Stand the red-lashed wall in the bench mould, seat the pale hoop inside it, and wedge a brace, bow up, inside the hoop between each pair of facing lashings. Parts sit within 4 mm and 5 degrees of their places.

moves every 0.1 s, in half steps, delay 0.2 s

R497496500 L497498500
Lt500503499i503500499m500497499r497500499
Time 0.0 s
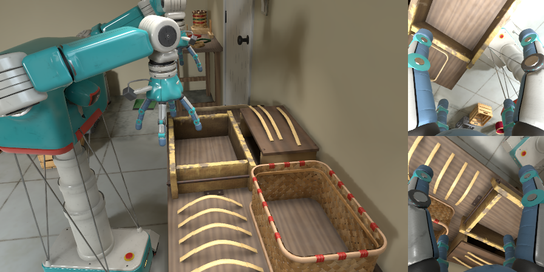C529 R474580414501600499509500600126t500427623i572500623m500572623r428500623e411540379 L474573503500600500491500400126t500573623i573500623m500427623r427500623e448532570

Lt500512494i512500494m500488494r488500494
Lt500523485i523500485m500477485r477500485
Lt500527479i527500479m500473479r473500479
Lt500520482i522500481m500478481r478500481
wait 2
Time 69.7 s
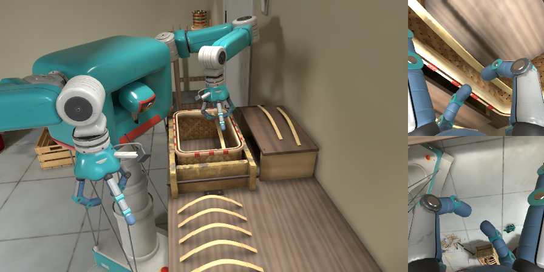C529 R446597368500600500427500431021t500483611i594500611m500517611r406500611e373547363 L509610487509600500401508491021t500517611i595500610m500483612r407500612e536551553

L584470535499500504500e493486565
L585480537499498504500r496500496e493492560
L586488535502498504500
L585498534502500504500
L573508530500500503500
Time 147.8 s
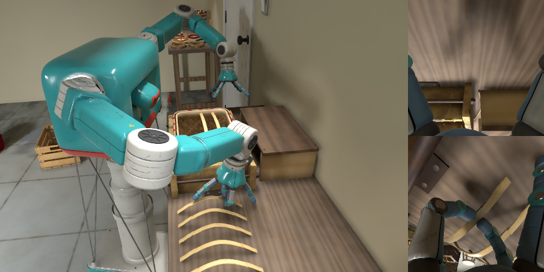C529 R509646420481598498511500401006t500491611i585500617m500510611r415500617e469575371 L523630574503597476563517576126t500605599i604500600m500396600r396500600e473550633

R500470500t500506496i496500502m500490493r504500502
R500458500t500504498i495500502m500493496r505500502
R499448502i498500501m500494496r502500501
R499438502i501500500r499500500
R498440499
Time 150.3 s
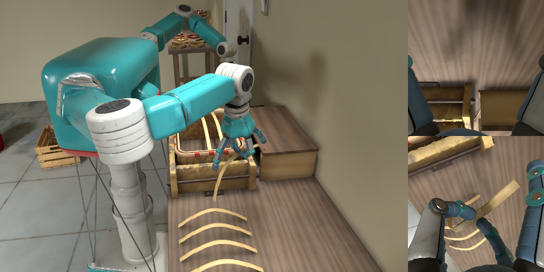C529 R520605420513598512557502418006t500491612i580500620m500510611r420500620e458558364 L523630574503597476563517576126t500605599i604500600m500396600r396500600e473550633

R517486500512478487500
R516488499512476487500
R516488499515476486500i501500499m500495497r499500499
R517490500515478486500
R517494500516478489500
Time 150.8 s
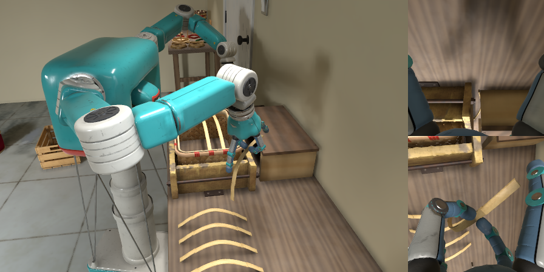C529 R525602420521594528575503433006t500491612i580500620m500510611r420500620e455560361 L523630574503597476563517576126t500605599i604500600m500396600r396500600e473550633

R517498500517476490500
R517498500517476490500
R516498502519478492500
R516498502518478493500
R516498502518476493500
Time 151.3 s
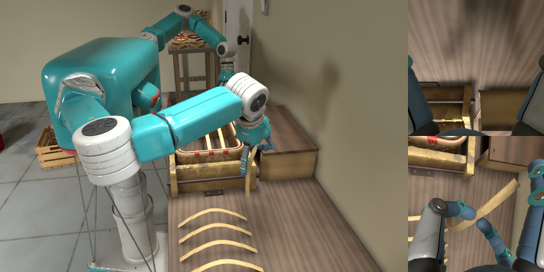C529 R530601420521585548588505452006t500491612i581500619m500510611r419500619e455566361 L523630574503597476563517576126t500605599i604500600m500396600r396500600e473550633

R518498503518476493500
R518498503519478494500
R516500502519478494500
R518498503519478494500
R518498503520478497500
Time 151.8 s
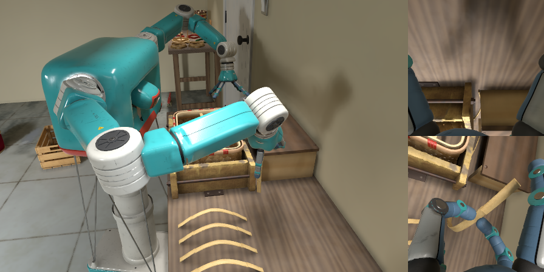C529 R534601422513574566596507473006t500491612i581500619m500510611r419500619e460573364 L523630574503597476563517576126t500605599i604500600m500396600r396500600e473550633

R518498503518480499500
R515498504517480498500
R512498504517482498500
R512498504516484499500
R513498502514484501500
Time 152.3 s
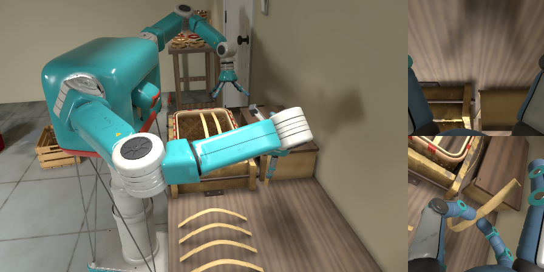C529 R539601423500561579600507494006t500491612i581500619m500510611r419500619e468579371 L523630574503597476563517576126t500605599i604500600m500396600r396500600e473550633

R513498502514484501500
R510498503512486501500
R506498502507490500500
hold
R499498502
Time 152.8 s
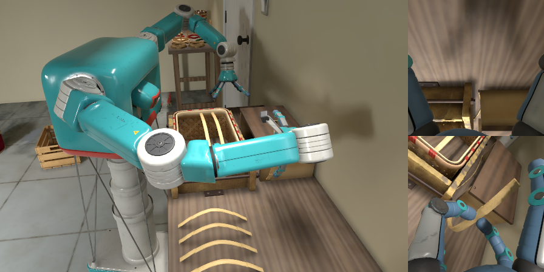C529 R542601423488551585599508510006t500491612i581500619m500510611r419500619e477580380 L523630574503597476563517576126t500605599i604500600m500396600r396500600e473550633

hold
hold
R497494508496500502500
R495492516493498502500
R493490522490496503500
R494492525489496504500
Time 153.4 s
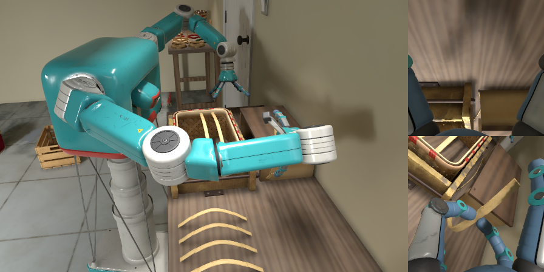C529 R542601425486551585599509511006t500491612i581500619m500510611r419500619e477580380 L523630574503597476563517576126t500605599i604500600m500396600r396500600e473550633

R495490524489496504500
R492490524489496504500
R493492530490498503500
R494494535492498501500
R493496540494498501500e506492505
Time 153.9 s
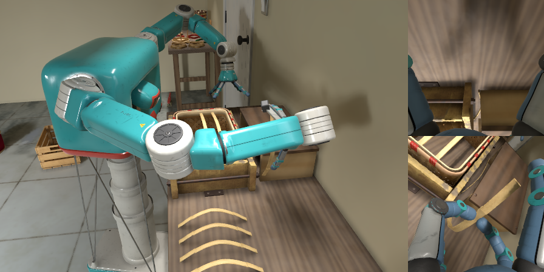C529 R541600431481559579598514513006t500491612i581500619m500510611r419500619e479577382 L523630574503597476563517576126t500605599i604500600m500396600r396500600e473550633

R492498544
R494498545498500499500
R495500544
R493502542497500500500
R494506538497500500500
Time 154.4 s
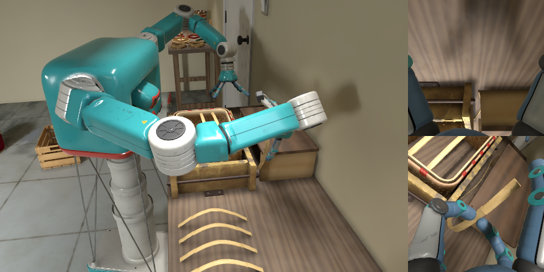C529 R539600442481562576598514514006t500491612i581500619m500510611r419500619e480577384 L523630574503597476563517576126t500605599i604500600m500396600r396500600e473550633

R495514526
R496522515
R495526506
R495528506t500505496m500496498
R495528506
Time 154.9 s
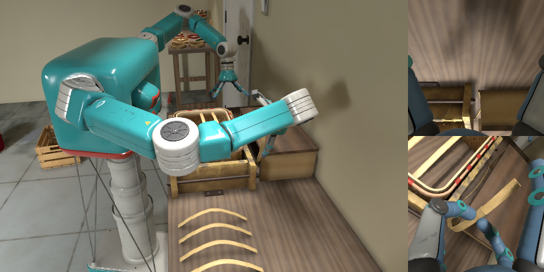C529 R538605450480563575598515513006t500491612i581500619m500510611r419500619e481579385 L523630574503597476563517576126t500605599i604500600m500396600r396500600e473550633

R496528505
R496526502
R496522502
R496512502
hold
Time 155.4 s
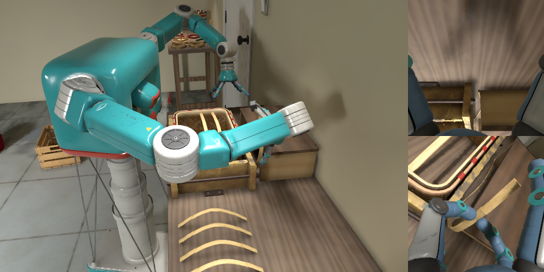C529 R538612451480563575598515513006t500491612i581500619m500510612r419500619e480584385 L523630574503597476563517576126t500605599i604500600m500396600r396500600e473550633

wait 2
R499496502
hold
R499494502
hold
R499496502
hold
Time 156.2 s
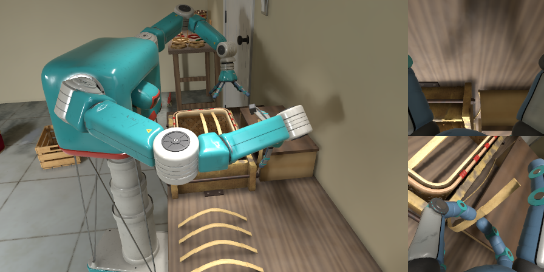C529 R538613451480563575598514513006t500491612i581500619m500510612r419500619e480584385 L523630574503597476563517576126t500605599i604500600m500396600r396500600e473550633

hold
R497506500
R496514502
R496516502
R498514503
R498510506
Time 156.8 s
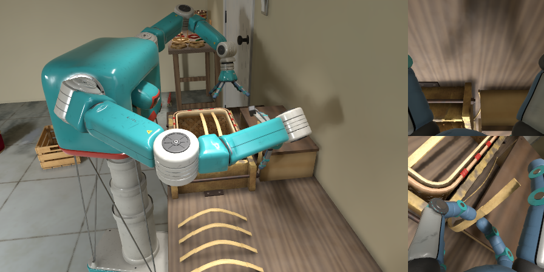C529 R537616452480563575598515513006t500491612i581500619m500510612r419500619e480585386 L523630574503597476563517576126t500605599i604500600m500396600r396500600e473550633

R497506508503500500500
R496502509504500501500
R497498510504500501500
R499498512506502499500
R498498513507502500500
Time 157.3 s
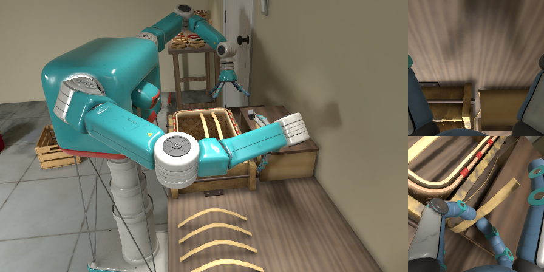C529 R537618454480561577598514514006t500491612i581500619m500510612r419500619e480587386 L523630574503597476563517576126t500605599i604500600m500396600r396500600e473550633

R496498512506500502500
R497498510504500501500
R498498513504502501500
R496498515507502500500
R496498515
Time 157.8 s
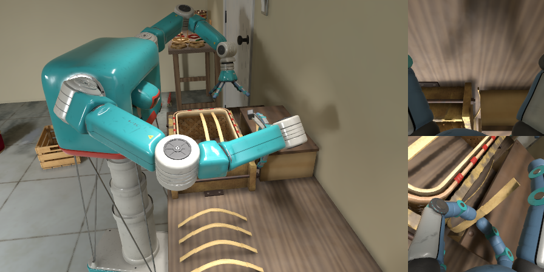C529 R537618457481557580598514513006t500491612i581500619m500510612r419500619e480590387 L523630574503597476563517576126t500605599i604500600m500396600r396500600e473550633

R496498515504500501500
R496496515504500501500
R498496513504500501500
R497496508504500501500
hold
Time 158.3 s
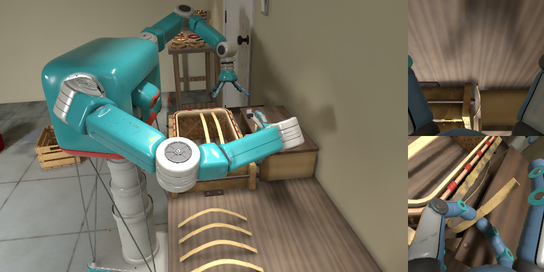C529 R536618461481553583598514514006t500491612i581500619m500510612r419500619e480592388 L523630574503597476563517576126t500605599i604500600m500396600r396500600e473550633

hold
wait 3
R498500499
hold
hold
hold
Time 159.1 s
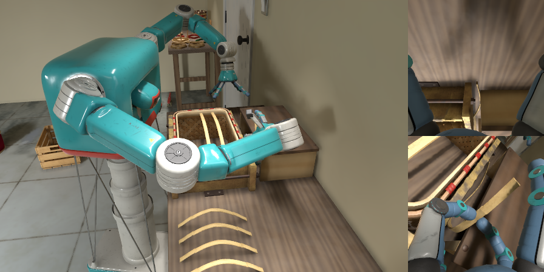C529 R536619461481552583598515514006t500491612i581500619m500510612r419500619e480592388 L523630574503597476563517576126t500605599i604500600m500396600r396500600e473550633

R498496509
R497496518
R496496522e505494504
R496496522 Le501494498
R497494528
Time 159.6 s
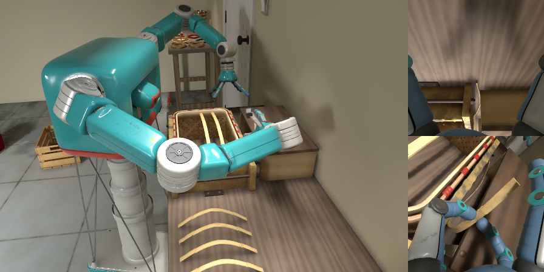C529 R536619465480552583598515514006t500491612i581500619m500510611r419500619e480592389 L523630574503597476563517576126t500605599i604500600m500396600r396500600e473550633

R495496534
R495498536
R495498536
R495496536
R495496536
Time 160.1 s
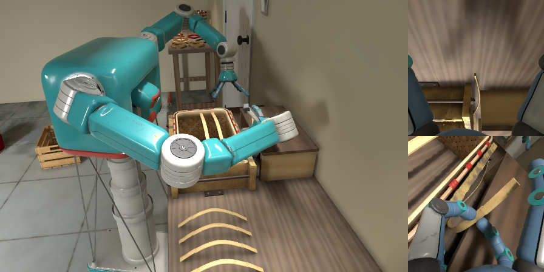C529 R535618473481552583598515514006t500491612i581500619m500510611r419500619e482592393 L523630574503597476563517576126t500605599i604500600m500396600r396500600e473550633

R495498536
R494498535
R494496535
R495496536
R495498536
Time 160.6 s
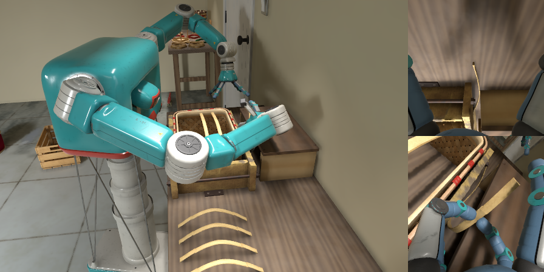C529 R534618483481552583598515514006t500491612i581500619m500510611r419500619e484592397 L523630574503597476563517576126t500605599i604500600m500396600r396500600e473550633

R495498534
R494496531
R496496529
hold
hold
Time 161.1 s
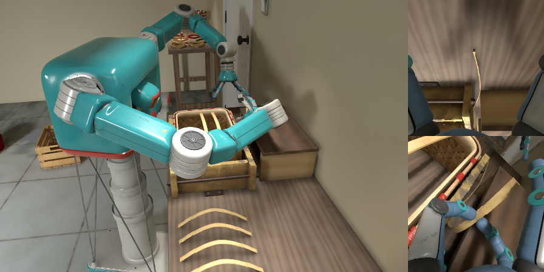C529 R533618492481552583598514514006t500491612i581500619m500510611r419500619e486593402 L523630574503597476563517576126t500605599i604500600m500396600r396500600e473550633

R498498499
hold
R498496503
R498496513
R496498525
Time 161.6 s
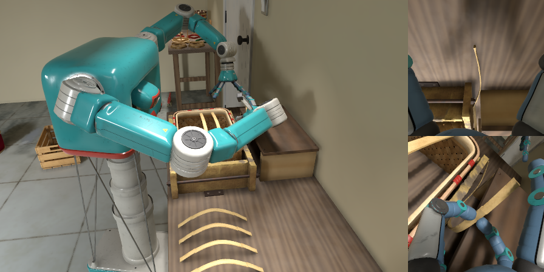C529 R533618493481552583598515514006t500491612i581500619m500510611r419500619e487593403 L523630574503597476563517576126t500605599i604500600m500396600r396500600e473550633

R496498532
R495496536
R495496536
R494498535
R494496535
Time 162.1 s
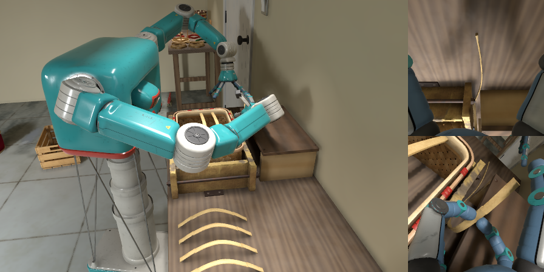C529 R532618501481552583598515514006t500491612i581500619m500510612r419500619e488593408 L523630574503597476563517576126t500605599i604500600m500396600r396500600e473550633

R495496536
R495498536
R495498536
R495496536
R494496535
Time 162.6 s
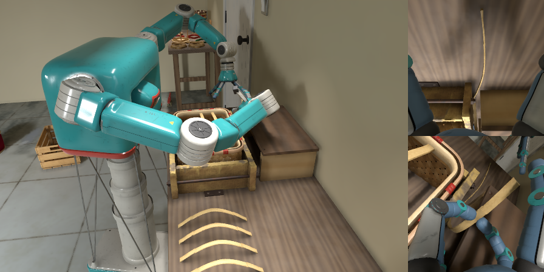C529 R531618511481552583598514514006t500491612i581500619m500510612r419500619e490592415 L523630574503597476563517576126t500605599i604500600m500396600r396500600e473550633

R494496535
R496498535
R496498532
R495496526
R496496515
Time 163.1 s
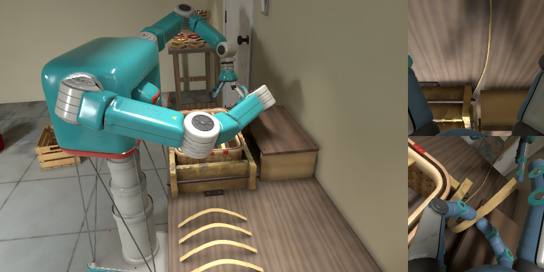C529 R530618521481552583598514514006t500491612i581500619m500510612r419500619e491592423 L523630574503597476563517576126t500605599i604500600m500396600r396500600e473550633

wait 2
Li501500499
Lt500496504i497500503m500503503r503500503
Lt500487513i488500512m500513512r513500512
Lt500476519i477500518m500520517r523500519
Lt500477516i475500517m500524516r525500517
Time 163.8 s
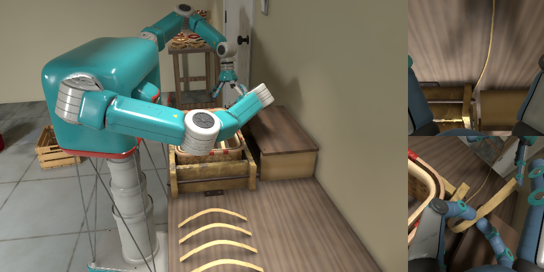C529 R530618523481552583598514514006t500491612i581500619m500510612r419500619e491592424 L523630574503597476563517576126t500599606i600500605m500401606r401500606e473550633

Li479500513r518500510
Li488500506m500507503r508500503
Lt500497501
Lt500497501m500497498r498500498
R499496502 Lt500493501i495500501m500504499r501500498
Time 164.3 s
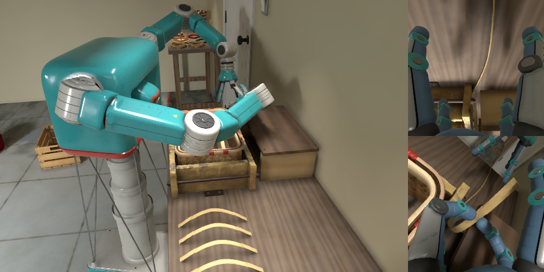C529 R530618523481552583598514514006t500491612i581500619m500510612r419500619e491592424 L523630574503597476563517576126t500575622i574500623m500428625r430500626e473550633

R500486497 L497494500500504500500t500487500i488500500m500511498r509500497
R500476493 L498492499501510498500i488500500m500511498
R503468490 L498488499501520496500t500491499i490500499
R502464487 L498484499502526494500t500493500i490500500m500509499r508500499
R503456482 L501482498503530492500t500494500i489500500m500511500r511500500
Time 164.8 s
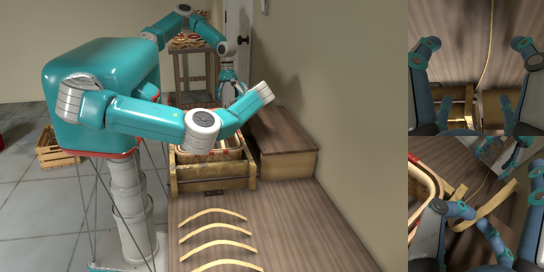C529 R531614521481552583598514514006t500491612i581500619m500510612r419500619e492590423 L523629574502597476569515570107t500560623i560500623m500440624r440500623e473549633

R502448477 L502484497503534492500t500494500i488500500m500512500r512500500
R502440474 L500486497503536492500t500494500i489500500m500512500r511500500
R503432472 L500488497503536492500t500493500i489500500m500512500r512500500
R502430471 L501490496503536492500t500493500i488500500m500512500r512500500
R502430471e502456477 L501492496503536492500t500492500i488500500m500512500r512500500
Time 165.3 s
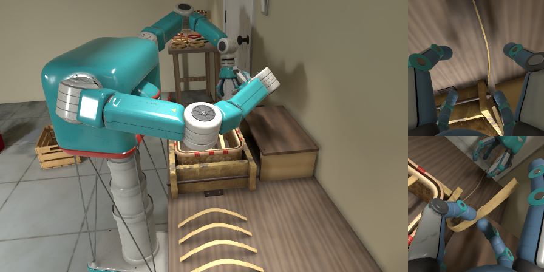C529 R532600515481552583598514514006t500491611i581500619m500510612r419500619e493582418 L524626573502598479589508545081t500551623i544500623m500456623r455500623e474549633

R502430471e501456478 L502492497503536492500t500492500i488500500m500512500r512500500
R501432468497500500500 L502492497503536492500t500489500i487500500m500512500r512500500
R497436460496504499500 L502492497503536492500t500488500i487500500m500513500r513500500
R492446451491508498500 L501494496505536494500t500488500i494500500m500511500r511500500
R482462441486514499500t500503497m500494496 L502496494504534495500t500488500i494500500m500506500r506500500
